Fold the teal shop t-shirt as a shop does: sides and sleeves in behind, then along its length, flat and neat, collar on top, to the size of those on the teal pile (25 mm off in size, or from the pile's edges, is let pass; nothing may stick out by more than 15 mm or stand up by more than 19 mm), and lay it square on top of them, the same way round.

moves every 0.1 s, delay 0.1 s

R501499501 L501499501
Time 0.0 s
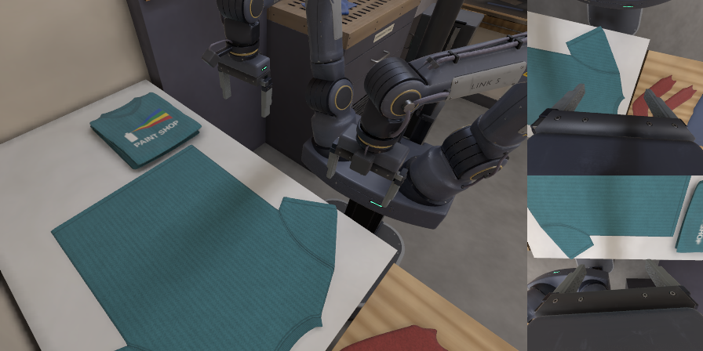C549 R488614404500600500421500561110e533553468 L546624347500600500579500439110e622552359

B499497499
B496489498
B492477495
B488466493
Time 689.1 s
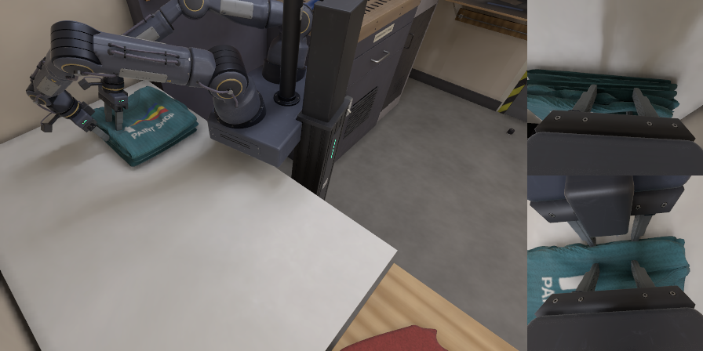C549 R366678464476594475427500569059e445592510 L358680455525593526428500569066e400580409

R503500502
R503500502 L502499501
hold
hold
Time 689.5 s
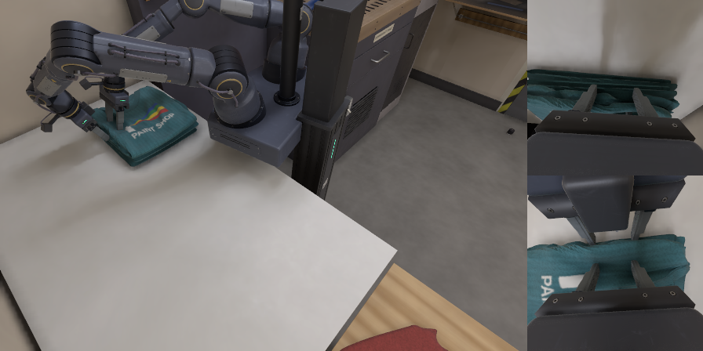C549 R366678465476594475427500569059e445591511 L358680455525593526428500569066e400580409

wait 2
L499494498
L497490496
L496487495
L497485496
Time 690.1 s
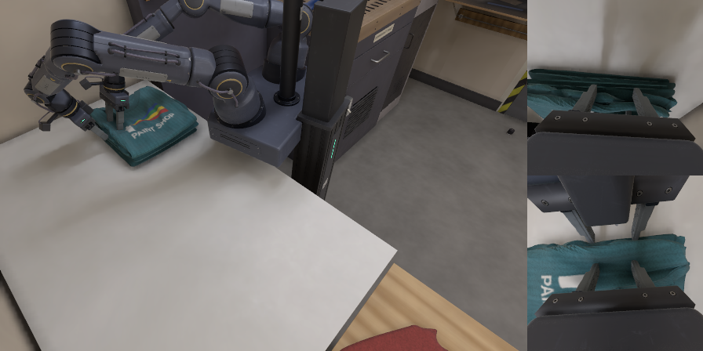C549 R366678465476594475427500569059e445591511 L357678455525593526428500569066e400580409

L500483498
L502482501
L505484505499500500500
L507489507
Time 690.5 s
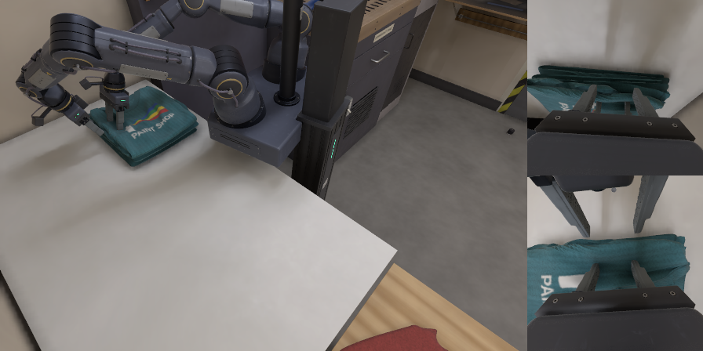C549 R366678465476594475427500569059e445591511 L356672454525593526428500569066e402576409

L508498507499500501500
L508507507
L505512505
L503513502
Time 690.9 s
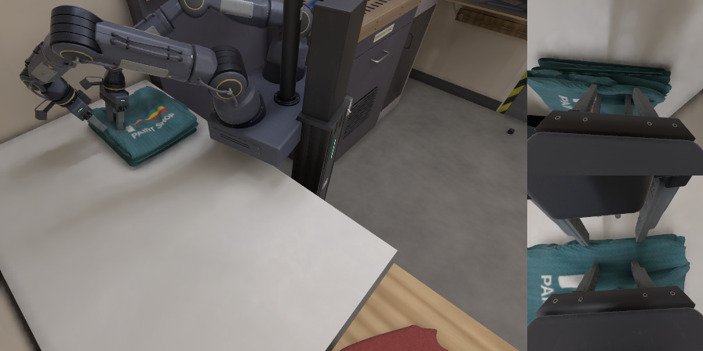C549 R366678465476594475427500569059e445591511 L359671456524594525427500569066e403574410

L501512501
L501510500
L501506500
hold
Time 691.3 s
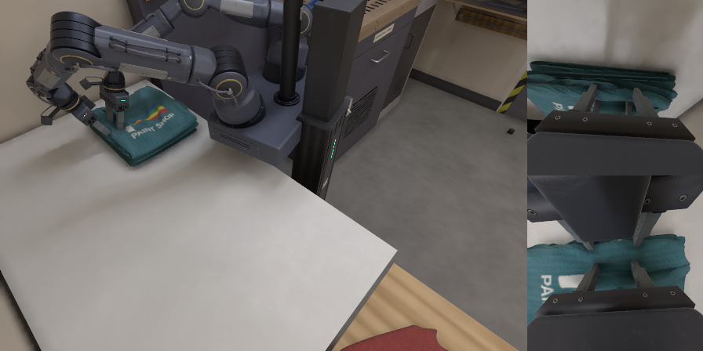C549 R366678465476594475427500569059e445591511 L359676457524594525428500569066e401577410

hold
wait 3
L502500501
L502502501499500501500
L502503501
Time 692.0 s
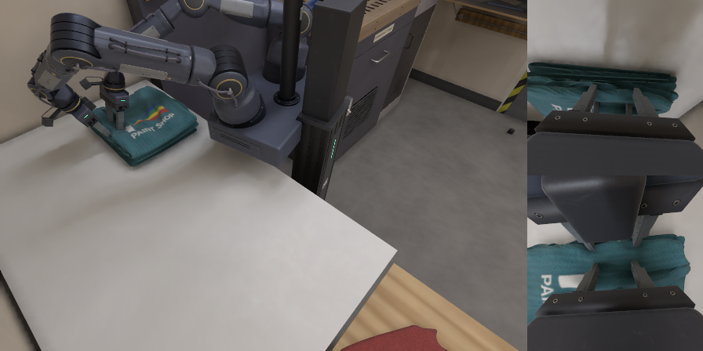C549 R366678465476594475427500569059e445591511 L359677457524594525427500569066e401577410

L503503501
L503503501500500500503
L502502501500500500503
L502501501500500500503
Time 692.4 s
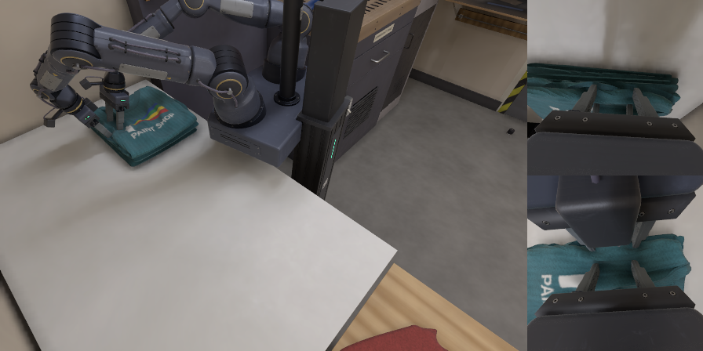C549 R366678465476594475427500569059e445591511 L359679457523594524427500569066e401577411

L502501501
L502501501500500500497
L502501501
hold
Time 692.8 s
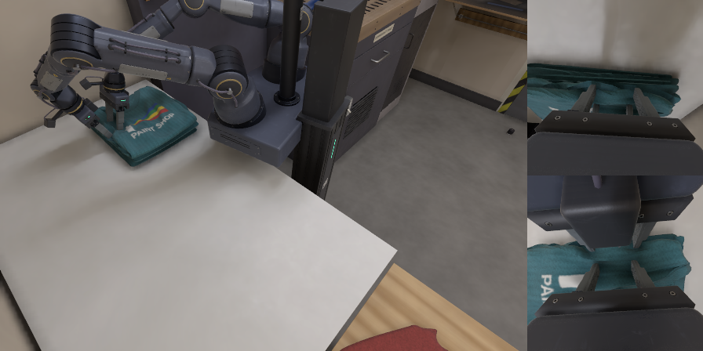C549 R366678465476594475427500569059e445591511 L359679457523594524427500569069e400578411

L502500501500500500496
hold
L502500501500500500503
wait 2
L502495501
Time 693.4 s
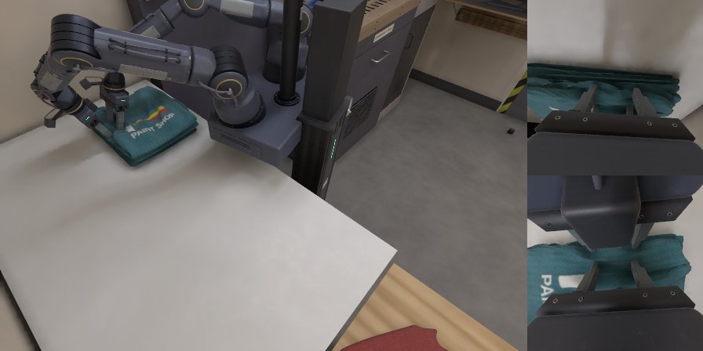C549 R366678465476594475427500569058e445591511 L359679457524594524428500569065e400578411

L502489501500500501497
L502486501
L501485500500500500496
L500485500
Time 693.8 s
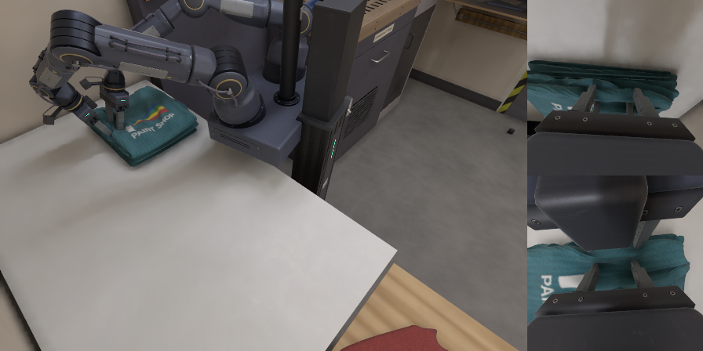C549 R366678465476594475427500569059e445591511 L360676458523594524428500569068e402575411

L500487500501500500496
L501490500
L500494499500500500496
L500501499
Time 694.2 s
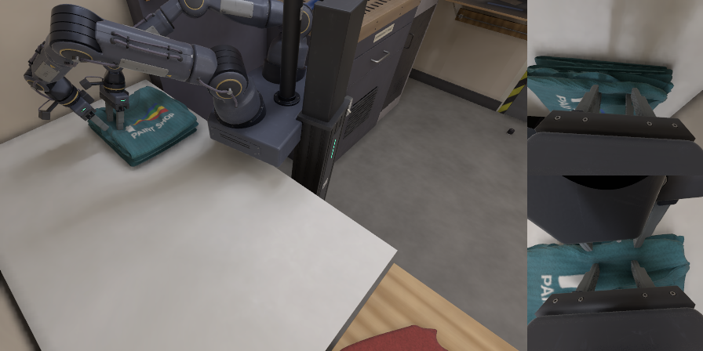C549 R366678465476594475427500569059e445591511 L360671457523594525428500569060e403573410

L500506499500500500496
L501509500
L501510500500500500496
L502511500
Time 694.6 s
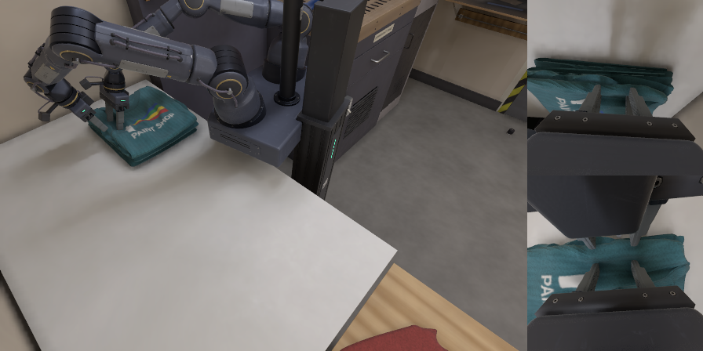C549 R366678465476594475427500569059e445591511 L359673457523594525428500569052e402574410

L501511500500500501496
L501507500
L501502501500500500496
hold
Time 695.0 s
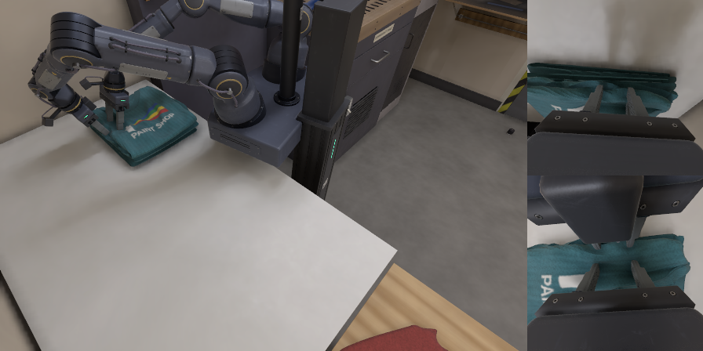C549 R366678465476594475427500569059e445591511 L359677457523594525428499569044e401577410

L502499501500500500496
hold
L501499500500500500496
hold
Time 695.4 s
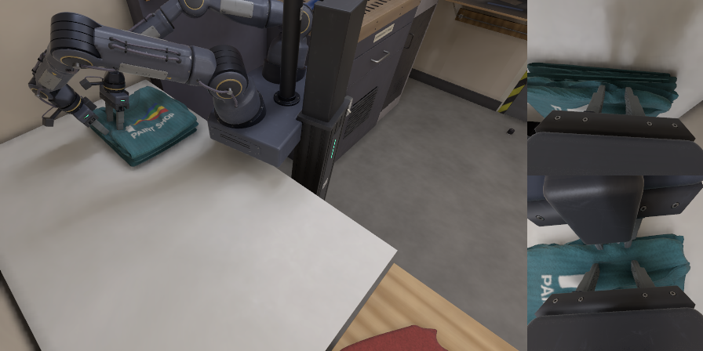C549 R366678465476594475427500569059e445591511 L359677457523594525428500569036e401577410

L502500500500500500496
hold
L502501500499500500496
L502502501
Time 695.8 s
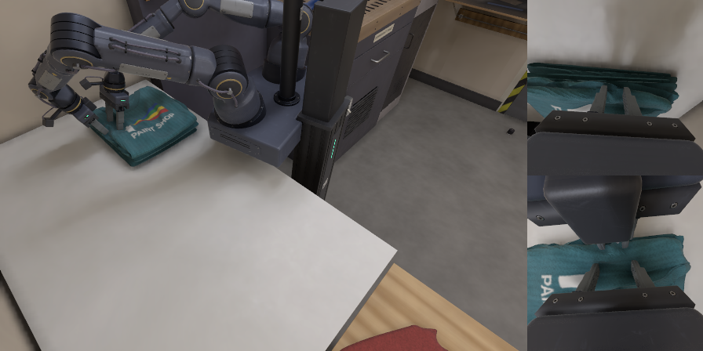C549 R366678465476594475427500569059e445591511 L359678457523594525428500569029e401577410

L502503502500500500496
L502503501
L502502501500500500497
L502501501
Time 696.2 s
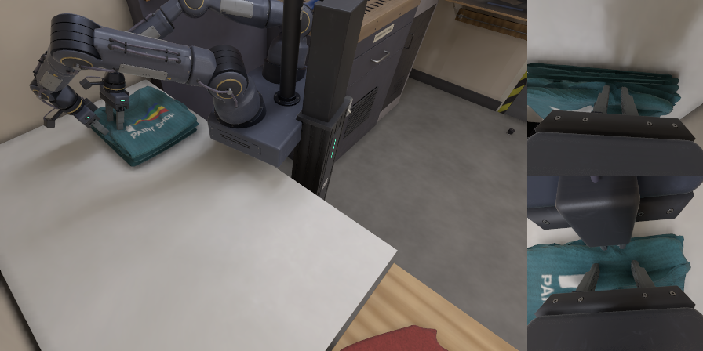C549 R366678465476594475427500569058e445591511 L359679457524594525428500569021e401578411

L502501501
L502501501
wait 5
R502497501 L501499501500500501516
R502495501 L501498501500500501524
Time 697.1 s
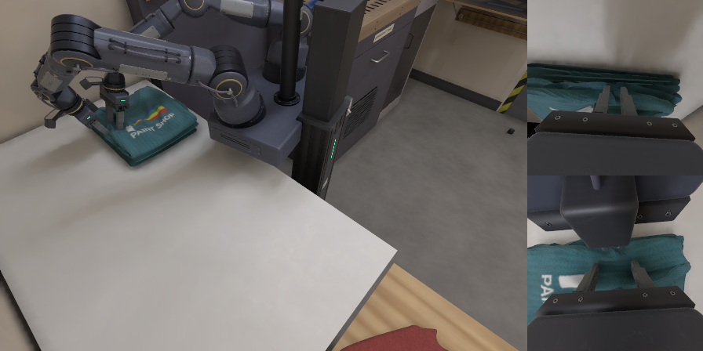C549 R367678465476594475427500569058e445591511 L360679457524594525428500569018e400578411

R501493501
R502492500 L501497500500500500528
R502491500 L501496500
R503491501501500499500 L501495499
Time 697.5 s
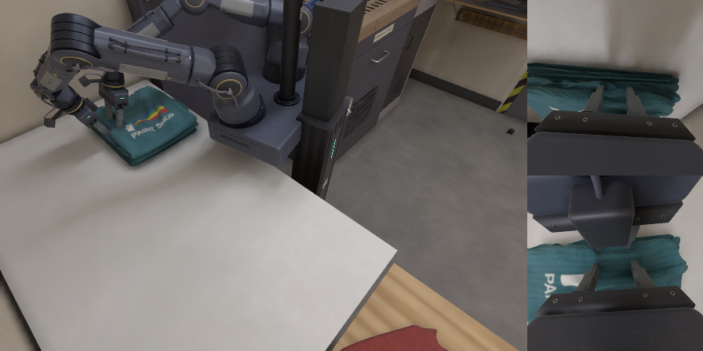C549 R367676465476594475427500569059e446589511 L359678457523594524428500569046e401577411

R503490502 L501494499
R503488503 L500493499
R505487506502500499500 L500493500500500501500
R508486510503500498497 L500492501
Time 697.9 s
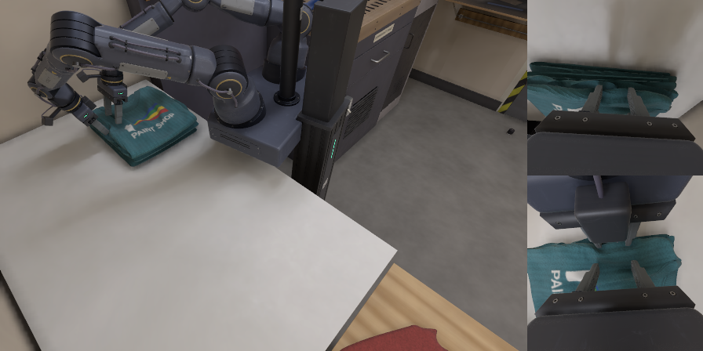C549 R367671466478595476427500569059e446587511 L359676457523594524428500569046e401576410

R511485514503500497500 L500490500499500501500
R514486518503500496500 L499489500498500502503
R515488520504500496500 L499489501498500502503
R515491519504500497500 L499488501497500502500
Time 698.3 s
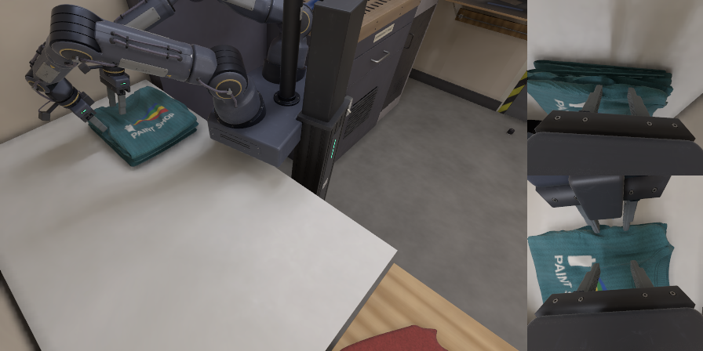C549 R372666472482596481427500569056e448580514 L358673457521595523428500569046e402573411

R516492520504500497500 L499486501496500503500
R516492521504500496500 L499485503496500504500
R517493521504500496497 L499485504495500506500
R517494521503500497500 L499485506494500506500
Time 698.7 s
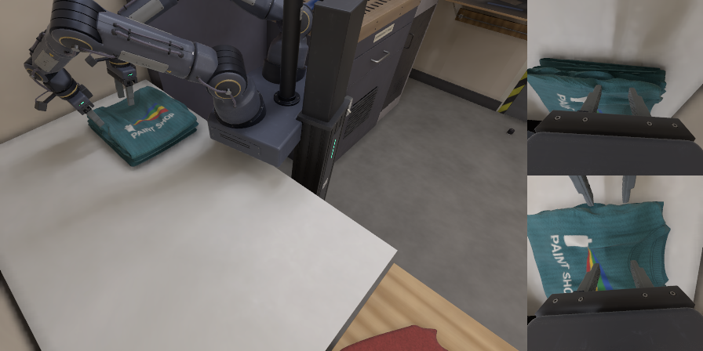C549 R378662481487598487427500569056e451573518 L357667458517597518428500569049e404569413

R517494522503500497500 L500486506493500506500
R517495523504500496500 L500489506494500506500
R517496523504500496500 L500491505495500505500
R517496522504500497500 L501493505495500504500
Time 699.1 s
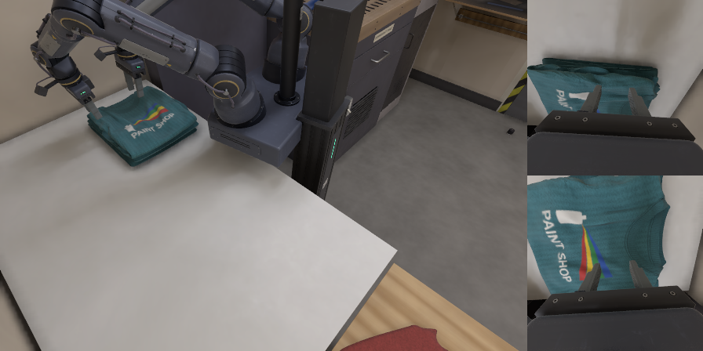C549 R385661490492599492427500569053e454567522 L357662460508599509428499569049e407562417

R517496522503500497500 L501494506496500504500
R517497521503500497500 L501495506497500503500
R516498521503500498500 L502496505497500503500
R515498519503500498497 L502497505497500503500
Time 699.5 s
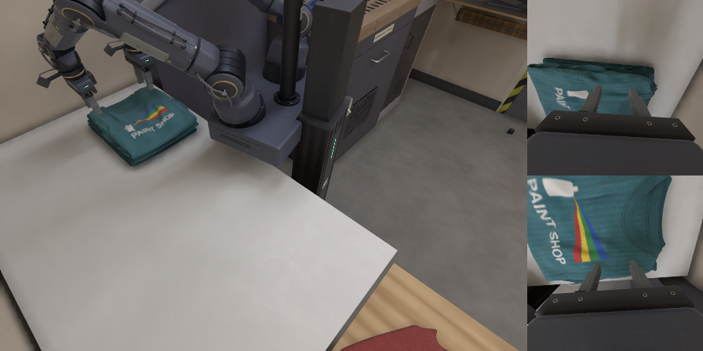C549 R392660499497600496427500569053e457562526 L357660463503600503428500569049e408559421

R513499517502500498500 L503498505498500502500
R512499515502500498500 L502498504498500502500
R508499509
hold
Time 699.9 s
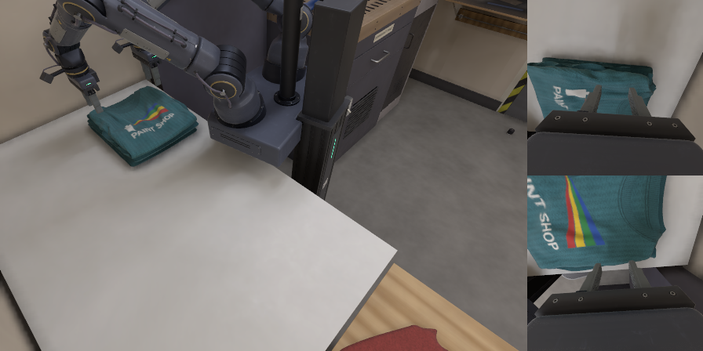C549 R397659506499600500427500569050e460559529 L357659464500600500428500569049e409558423

hold
R501500500
hold
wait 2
R501505503 L506504507
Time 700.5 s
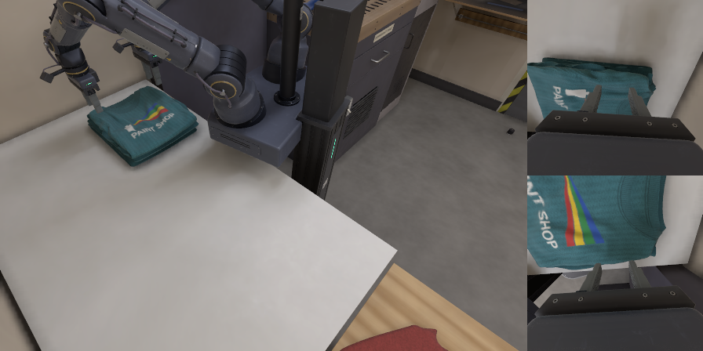C549 R397659506499600500427500569050e460559530 L357659464499600500428500569049e409558423

R500512505 L509509514
R500517507500501499500 L511514519
R499519507 L511517519500500499500
R500520506 L511519517
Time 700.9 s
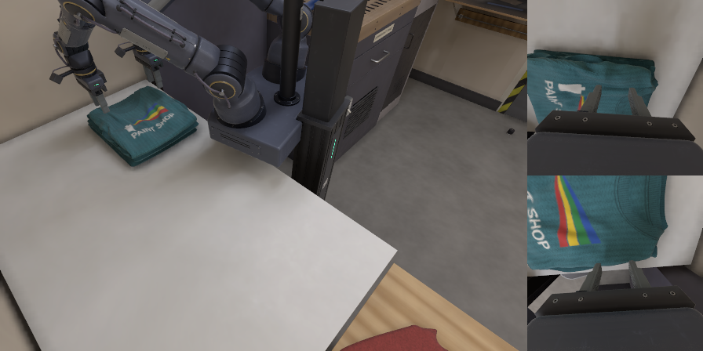C549 R397665508500600500428501569050e458561530 L360664470500600500428500569049e408559426

R500520505 L508520512
R501519502 L505519507
R501518501 L503519503
R501514500 L502517501
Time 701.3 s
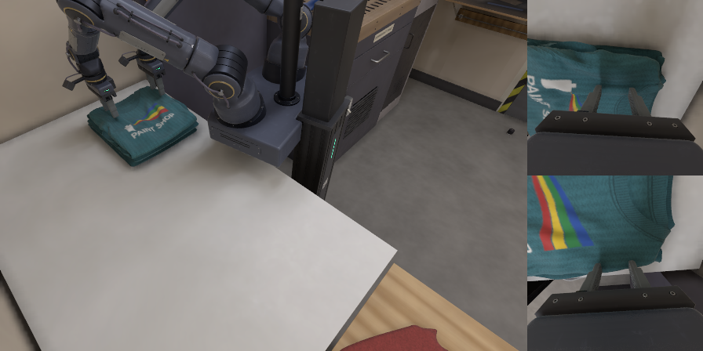C549 R396674510501600500428501569050e455566531 L363673474500600500428500569049e404563430

R502512500 L502514501
R501506500 L501507500
R501502501
hold
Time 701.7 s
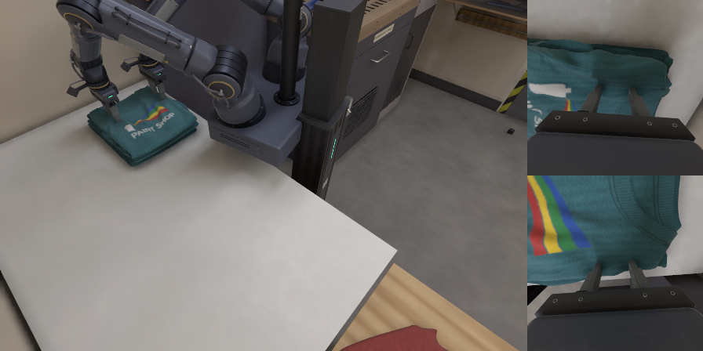C549 R396678510500600500428500569050e453569530 L363678475501600500428500569049e402566432

L501499500
R502500500
R502502500501499500500 L501501500
R502504500 L500503500499500501500
R501504500 L500503499
R501503500 L501503500
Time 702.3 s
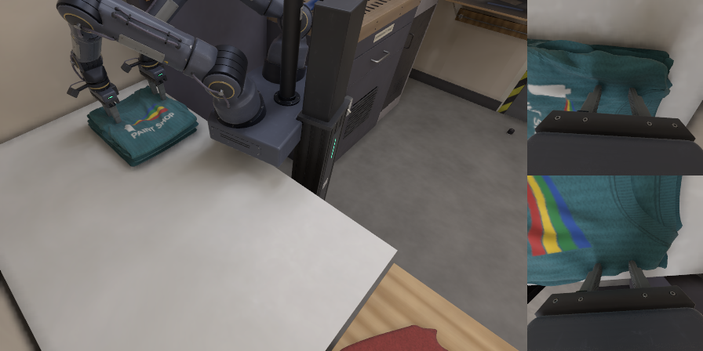C549 R396679510500600500427500569049e453569530 L363679474500600500428500569049e402567432

R502504500 L501503500
L501503500
R502504501 L501503500
L501504500
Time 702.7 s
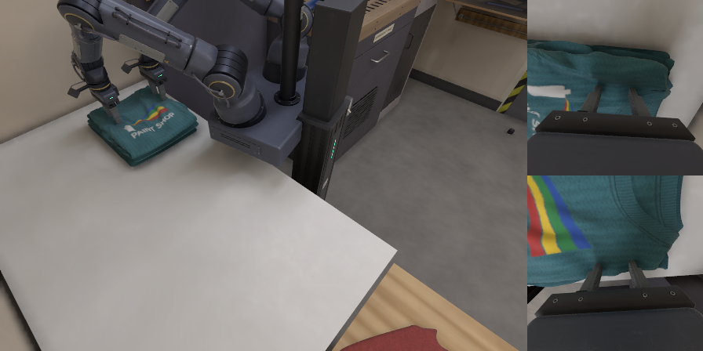C549 R396679510500600500427500569049e453570530 L363679474500600499428500569049e401567433

R502505500
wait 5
R502499500 L501497500
R502493500 L501490500
R502488500 L501485500
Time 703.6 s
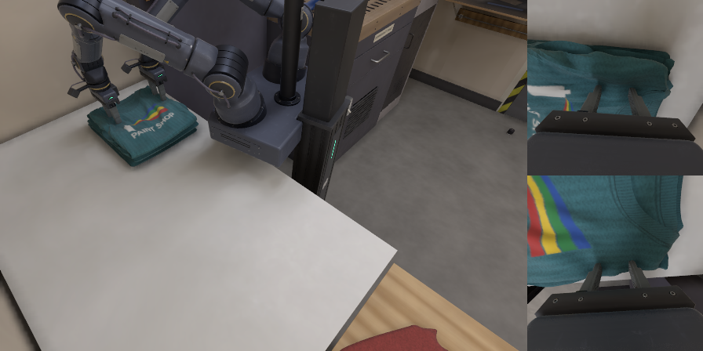C549 R396679510500600500427500569049e453570530 L363679474500600499428501569049e401567433

R502485500500500501500 L503482499
R504484498 L508484495501500500500
R507486495 L513488491
R511490491 L518493486
